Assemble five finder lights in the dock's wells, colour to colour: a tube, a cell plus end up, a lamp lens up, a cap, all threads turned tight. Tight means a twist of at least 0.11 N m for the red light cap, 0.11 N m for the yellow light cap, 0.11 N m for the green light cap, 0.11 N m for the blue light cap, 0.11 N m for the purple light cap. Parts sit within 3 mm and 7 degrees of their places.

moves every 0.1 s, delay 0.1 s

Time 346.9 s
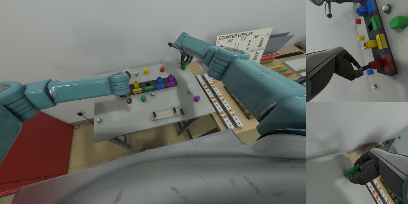C560 R560622405501600500579499561029t515525624i521569625m504568625e564555322 L459606351435566538448499415002t515466624i516443625m507455563e413555286

Rt500504500i500496500m500495500 L504511498505500509500
Rt500504500i500496500m500495500 L502511499
Rt499500500i500501500m500499500 L501510499
Rt500507498i500498499m501498498 L500508500
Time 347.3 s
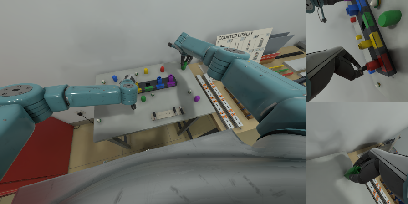C560 R560622405501600500579499561023t516526625i521565625m504564626e564555322 L460610350429556542448498415002t515466624i516443625m507455563e417559286

Rt501513496i500494498m501496498 L500506500
Rt501517495i500491497m500494497 L500503500
Rt501515496m500494498
Ri499491498m500493498
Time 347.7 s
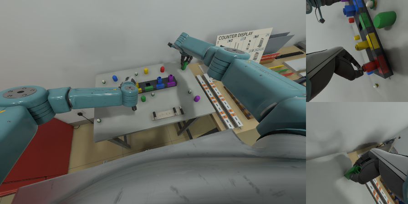C560 R560622405501600500579499561021t516529624i521565625m504564625e564555322 L460612350429556542448498415002t515466624i516443625m507455563e417559286

hold
hold
R497492498500491500500 L500500500500501501500t501496499i501503499
R493484495500481500500 Lt501500500i500501500
